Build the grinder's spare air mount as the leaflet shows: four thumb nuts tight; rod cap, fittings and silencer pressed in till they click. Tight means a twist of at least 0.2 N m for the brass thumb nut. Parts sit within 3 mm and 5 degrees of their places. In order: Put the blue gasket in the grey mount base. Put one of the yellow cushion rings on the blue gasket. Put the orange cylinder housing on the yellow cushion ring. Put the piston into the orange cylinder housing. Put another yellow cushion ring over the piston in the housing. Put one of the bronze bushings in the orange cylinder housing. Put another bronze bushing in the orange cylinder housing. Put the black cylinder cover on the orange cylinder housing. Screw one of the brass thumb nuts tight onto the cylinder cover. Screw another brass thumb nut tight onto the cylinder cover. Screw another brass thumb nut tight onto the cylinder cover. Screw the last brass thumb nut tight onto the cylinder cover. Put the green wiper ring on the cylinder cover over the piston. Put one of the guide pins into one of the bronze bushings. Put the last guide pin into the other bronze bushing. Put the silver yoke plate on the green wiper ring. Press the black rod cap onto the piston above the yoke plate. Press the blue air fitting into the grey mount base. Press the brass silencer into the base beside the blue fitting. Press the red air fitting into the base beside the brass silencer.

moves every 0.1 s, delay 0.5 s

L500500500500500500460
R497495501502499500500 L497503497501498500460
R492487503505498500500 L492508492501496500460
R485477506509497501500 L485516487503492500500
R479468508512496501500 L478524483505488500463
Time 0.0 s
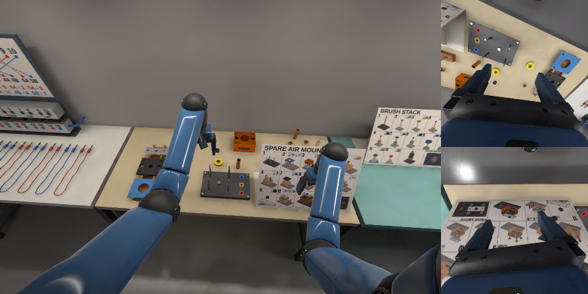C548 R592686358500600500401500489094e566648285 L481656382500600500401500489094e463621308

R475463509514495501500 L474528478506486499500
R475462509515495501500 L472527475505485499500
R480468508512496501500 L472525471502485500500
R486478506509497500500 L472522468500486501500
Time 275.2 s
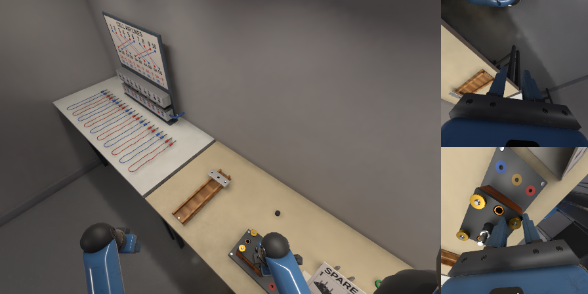C548 R538712295500600500515500401034e562651219 L423694307501598518400501501034e451655223

R500499500500451500483
R500499500500463500500
R500500500501479500500
R500500500501498500500
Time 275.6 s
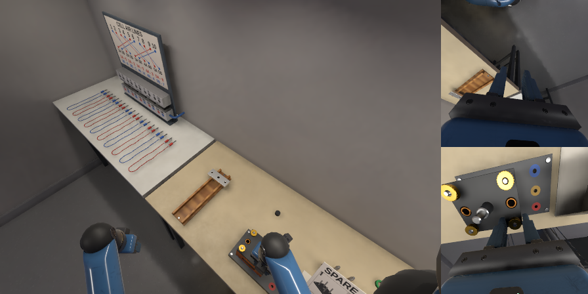C548 R538712295500600500581500441034e562651219 L423694307501598518400501501034e451655223

R500500500500515500500
R500500500500532500500
R500500500500545500500
R500500500500551500492
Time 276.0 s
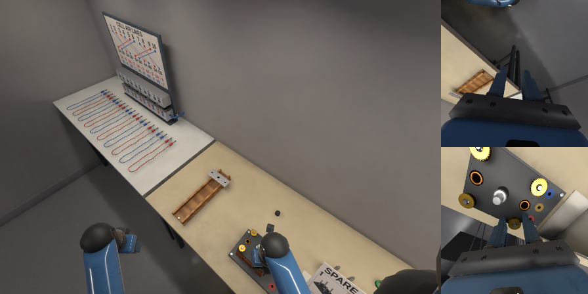C548 R538712295500600500600500500034e562651219 L423694307501598518400501501034e451655223

R500500500500552500500
R500500500500551500500
R500500500500551500500
R499500501500552500500
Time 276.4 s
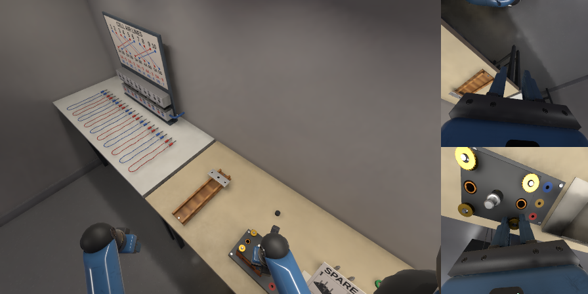C548 R538712295500600500595500469023e562651219 L423694307501598518400501501034e451655223

R499500501500552500500
R499500501500551500500
R499500501500551500500
R499500501500551500500
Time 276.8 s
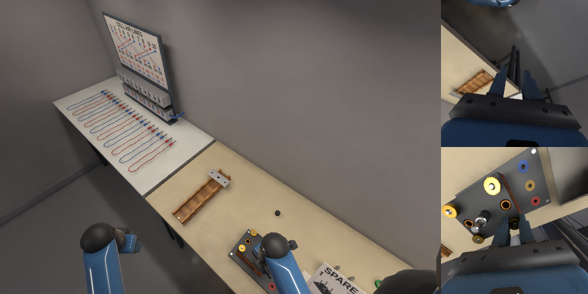C548 R538712295501600500545500411022e562651219 L423694307501598518400501501034e451655224

R499500502500551500500
R499500502501551500500
R500500502501552500500
R500500502500552500500
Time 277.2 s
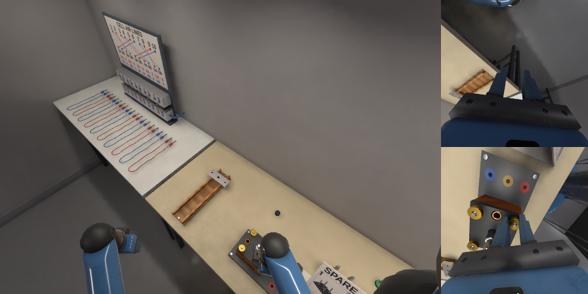C548 R538712295500600500468500405022e562651219 L423694307501598518400501501034e451655224

R500500502500551500500
R500500502501551500500
R500500502501551500500
R500500502500551500500
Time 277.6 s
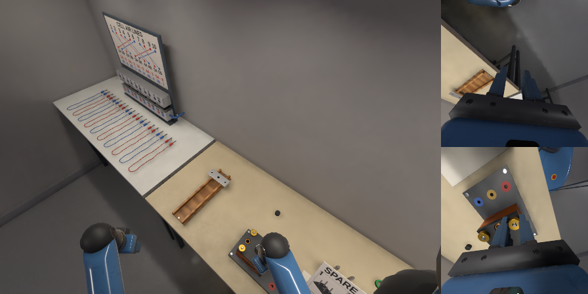C548 R538712295500600499410500456022e562651219 L423694307501598518400501501034e451655224

R501500502500552500500
R501500502500552499500
R501500502500551499500
R501500502500551499500
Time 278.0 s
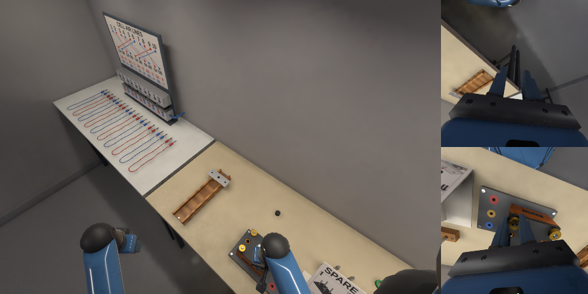C548 R538712295500600499405500532022e562651219 L424694307501598518400501501034e451655224

R501500502500551499500
R501500501500552499500
R502500501500552499500
R502500501500551499500
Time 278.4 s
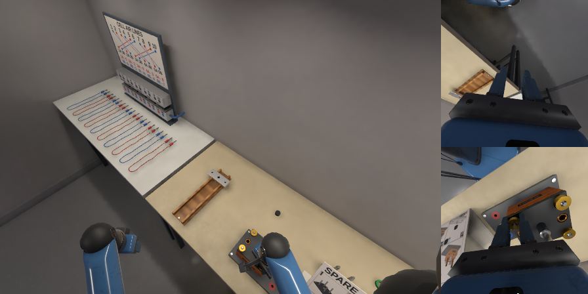C548 R538712295499600500457500590022e562651219 L424694307501598518400501501034e451655224

R501500501500549499514
R501500501500537500512
R501500500500522500500
R501500500500511499500
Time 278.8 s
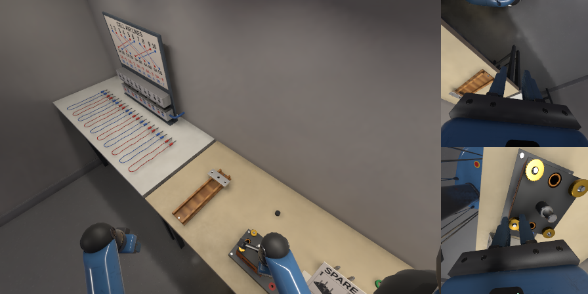C548 R538712295499600500533500594022e562651219 L424694307501598518400501501034e451655224

hold
hold
hold
hold
